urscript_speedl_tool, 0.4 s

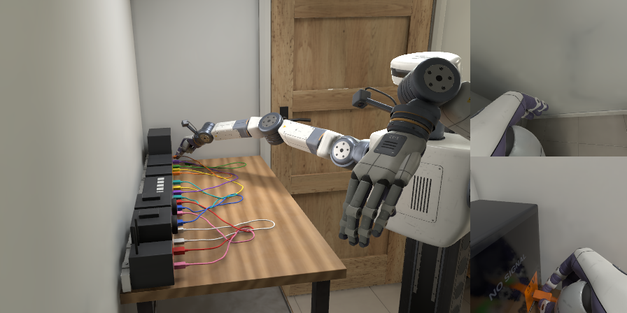R -276 510 1729, -63 77 1, -17 -15 97, 1, tips 13 35 124, 16 57 126, 6 45 63, -10 43 56, -22 42 51. L 200 273 547, 0 100 0, 77 0 64, 96, tips 15 12 123, 21 -106 124, 4 -106 125, -13 -107 122, -28 -104 102. Base. Camera 551, -1 29 96, 100 2 0

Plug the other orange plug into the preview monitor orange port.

speedl(in_tool([0.000, 0.000, 0.000, 0.00, 0.00, 0.00]), a=5) # right
rq_move(244) # right
set_thumb([-0.012, -0.066, 0.023]) # right
set_index([-0.014, 0.073, 0.030]) # right
set_middle([0.000, 0.000, 0.000]) # right
set_ring([0.000, 0.000, 0.000]) # right
set_little([0.000, 0.000, 0.000]) # right
speedl(in_tool([0.000, 0.000, 0.000, 0.00, 0.00, 0.00]), a=5) # left
rq_move(0) # left
set_thumb([0.000, 0.000, 0.000]) # left
set_index([0.000, 0.000, 0.000]) # left
set_middle([0.000, 0.000, 0.000]) # left
set_ring([0.000, 0.000, 0.000]) # left
set_little([0.000, 0.000, 0.000]) # left
set_base([0.000, 0.000, 0.000])
